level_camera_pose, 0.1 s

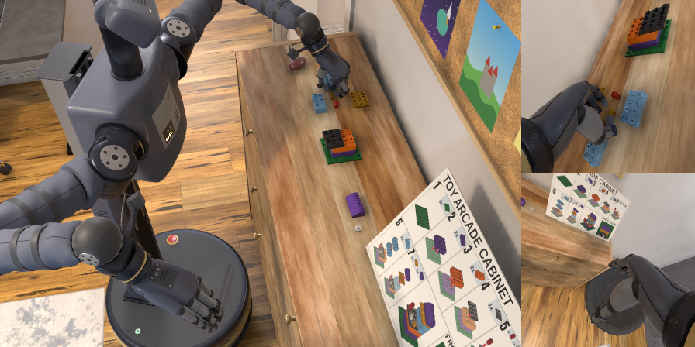R -170 910 469, 0 100 0, 98 0 -22, 96, tips 15 -12 123, 21 106 124, 4 106 125, -13 107 122, -28 104 102. L 165 1170 1287, -1 100 0, -82 0 58, 10, tips 18 -29 107, 18 -64 108, 6 -44 74, -10 -40 66, -21 -39 60. Base. Camera 1187, -3 77 64, 100 4 0
R457728367500600500598500478096t500500500i500500500m500500500r500500500l500500500 L541793572499600500418500558010t500500500i500500500m500500500r500500500l500500500 B500500500

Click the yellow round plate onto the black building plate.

L542795572i500499500m500499500
